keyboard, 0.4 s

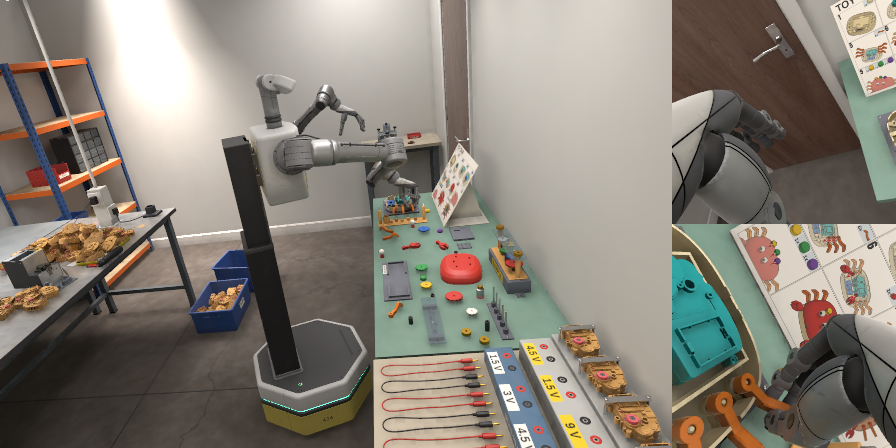R 256 761 1938, 9 95 -30, 97 -1 26, 6, tips 16 37 134, 26 59 136, 6 59 136, -11 46 60. L 21 429 2253, 0 100 0, -96 0 -28, 104, tips 9 10 133, 25 -112 135, 7 -113 135, -11 -113 131. Base. Camera 807, -6 38 92, 99 15 0

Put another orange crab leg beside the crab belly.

R> f3 i1 x6 thumb -1 0 0
